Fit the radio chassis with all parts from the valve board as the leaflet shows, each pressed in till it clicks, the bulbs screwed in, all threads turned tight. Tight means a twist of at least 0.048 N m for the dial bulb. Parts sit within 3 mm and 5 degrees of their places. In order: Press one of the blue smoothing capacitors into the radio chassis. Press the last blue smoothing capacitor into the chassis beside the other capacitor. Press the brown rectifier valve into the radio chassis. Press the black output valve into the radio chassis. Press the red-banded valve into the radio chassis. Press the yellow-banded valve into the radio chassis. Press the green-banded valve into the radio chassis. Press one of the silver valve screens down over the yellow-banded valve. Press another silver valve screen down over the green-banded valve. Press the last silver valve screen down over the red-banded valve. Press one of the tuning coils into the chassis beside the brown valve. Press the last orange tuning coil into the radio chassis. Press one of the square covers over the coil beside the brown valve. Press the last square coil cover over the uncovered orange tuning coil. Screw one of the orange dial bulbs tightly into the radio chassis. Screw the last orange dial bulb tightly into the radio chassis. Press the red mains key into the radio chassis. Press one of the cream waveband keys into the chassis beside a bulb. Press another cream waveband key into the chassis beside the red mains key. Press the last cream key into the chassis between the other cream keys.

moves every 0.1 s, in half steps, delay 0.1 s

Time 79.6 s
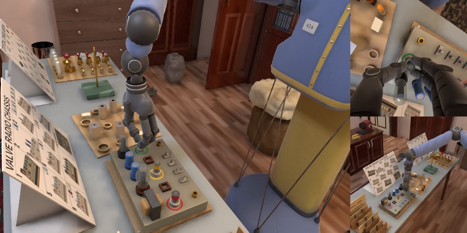C534 R481641423507600495576492436005t500486675i515514677m485514677e493516528

hold
R503496498
Rt500523488i500480491m500483492
Rt500519491i500483493m500486494
Rt500516493i500486495m500488496
Rt500506498i500495499m500496499
Rt500499500i500501500m500501500
Rt500498500i500502500m500502500
Rt500497499i500503499m500503499
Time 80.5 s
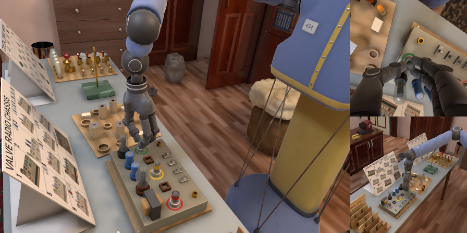C534 R481641423506600495576492436008t500484676i515515678m485515677e493515528

Rt500497499i500504499m500504499
Rt500488500i500513499m500513500
Rt500489501i500514500m500515501
Ri500509500m500509501
Ri500502501m500502501
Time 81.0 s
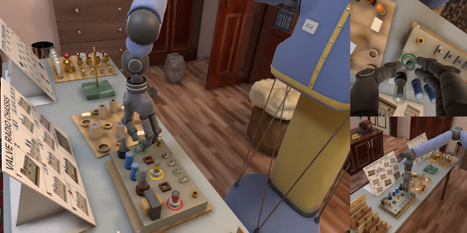C534 R481641423506600495576492436033t500473676i515528677m485528677e493515528

R503496501
R503486501
R502472499
R501458502
R497450511
